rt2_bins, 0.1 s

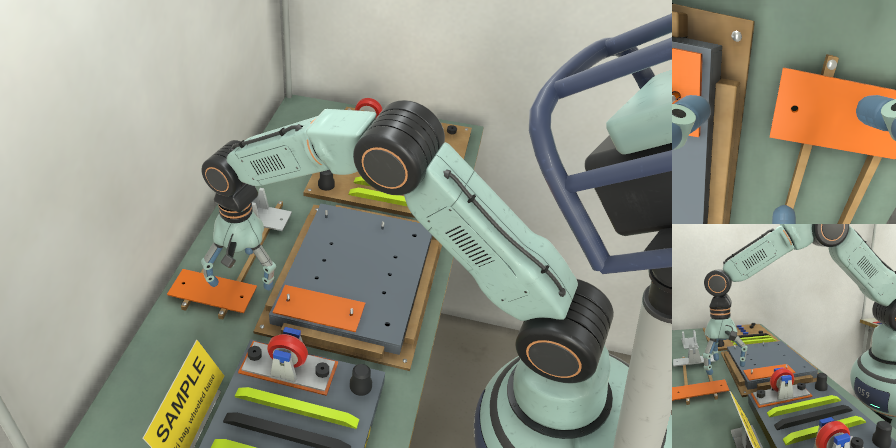R 504 -239 80, -1 1 -100, 86 -52 -1, 104, tips 0 -60 147, 52 30 146, -52 30 147. Base. Camera 271 689 1074, 4 -73 -68, -100 -7 1

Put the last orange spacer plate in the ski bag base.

0 136 127 123 128 128 143 68 128 128 128 128 128 128 128 128 128 128 128 128
